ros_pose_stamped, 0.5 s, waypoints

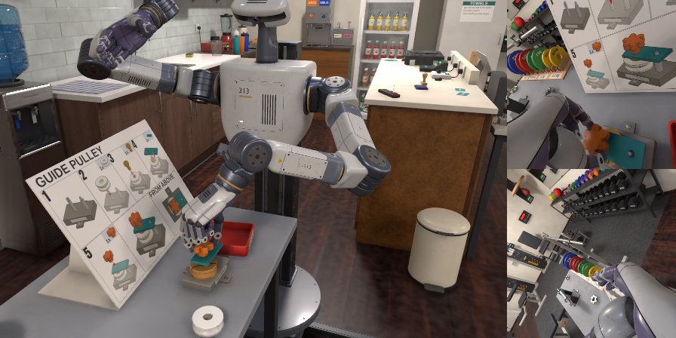R 536 -161 485, 76 62 -20, 52 -77 -38, 96, tips 15 -12 123, 21 106 124, 4 106 125, -13 107 122, -28 104 102. L 651 54 92, 0 0 -100, -71 70 0, 19, tips 15 -23 124, 16 -70 125, 7 -44 70, -9 -40 62, -21 -40 56. Camera 1271 386 553, -87 -31 -39, -33 94 0
right_pose: {position: {x: 0.5362, y: -0.1607, z: 0.4853}, orientation: {x: -0.768, y: -0.109, z: -0.541, w: 0.325}}
right_gripper: {position: 0.0960}
right_thumb: {thumb_x: 0.0149, thumb_y: -0.0120, thumb_z: 0.1231}
right_index: {index_x: 0.0211, index_y: 0.1056, index_z: 0.1242}
right_middle: {middle_x: 0.0039, middle_y: 0.1063, middle_z: 0.1253}
right_ring: {ring_x: -0.0126, ring_y: 0.1067, ring_z: 0.1216}
right_little: {little_x: -0.0281, little_y: 0.1044, little_z: 0.1022}
left_pose: {position: {x: 0.6506, y: 0.0539, z: 0.0918}, orientation: {x: -0.385, y: 0.923, z: 0.002, w: 0.001}}
left_gripper: {position: 0.0186}
left_thumb: {thumb_x: 0.0150, thumb_y: -0.0234, thumb_z: 0.1243}
left_index: {index_x: 0.0159, index_y: -0.0704, index_z: 0.1253}
left_middle: {middle_x: 0.0065, middle_y: -0.0435, middle_z: 0.0701}
left_ring: {ring_x: -0.0094, ring_y: -0.0399, ring_z: 0.0618}
left_little: {little_x: -0.0206, little_y: -0.0396, little_z: 0.0559}

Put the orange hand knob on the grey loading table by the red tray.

right_pose: {position: {x: 0.5366, y: -0.1614, z: 0.4850}, orientation: {x: -0.768, y: -0.108, z: -0.541, w: 0.325}}
left_pose: {position: {x: 0.6506, y: 0.0534, z: 0.0936}, orientation: {x: -0.784, y: 0.621, z: -0.002, w: -0.001}}
left_gripper: {position: 0.0034}
left_thumb: {thumb_x: 0.0172, thumb_y: -0.0429, thumb_z: 0.1192}
left_index: {index_x: 0.0181, index_y: -0.0511, index_z: 0.1203}
left_middle: {middle_x: 0.0066, middle_y: -0.0436, middle_z: 0.0642}
left_ring: {ring_x: -0.0103, ring_y: -0.0407, ring_z: 0.0574}
left_little: {little_x: -0.0210, little_y: -0.0407, little_z: 0.0518}
